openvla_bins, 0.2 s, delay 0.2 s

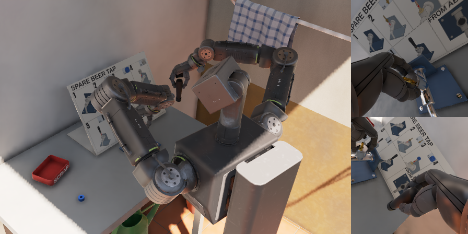R 16 -131 1689, -7 80 60, -97 -19 14, 21, tips 13 22 104, 20 56 106, 4 55 105, -9 35 49, -18 34 45. L -132 30 1615, -5 80 60, 87 33 -36, 31, tips 13 -17 104, 20 -60 106, 4 -61 105, -8 -33 50, -18 -33 45. Base. Camera 1130, 6 -80 -60

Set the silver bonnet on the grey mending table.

128 128 128 128 128 128 18 128 128 128 128 128 128 128 128 128 128 128 128 128 128 127 127 128 128 129 118 121 53 127 127 128 128 128 128 129 128 128 128 127 127 128 128 128 128 128 128
